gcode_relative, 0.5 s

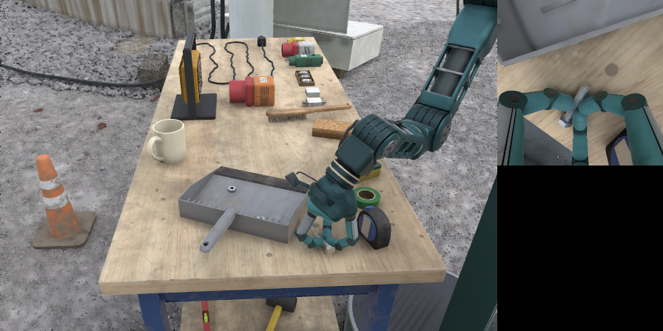R 114 542 0, 1 1 -100, -43 -90 -1, 4, tips 0 -17 135, 6 4 135, -6 4 136. Camera -202 1105 598, 57 -61 -55, -73 -68 -1

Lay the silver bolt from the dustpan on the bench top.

G91 G1 X0.0 Y0.0 Z0.0 A0.0 B0.0 C0.0 S8.2
M100 (thumb) 0.0 -6.7 1.5
M100 (index) 8.3 4.6 4.6
M100 (middle) -8.0 4.4 4.9
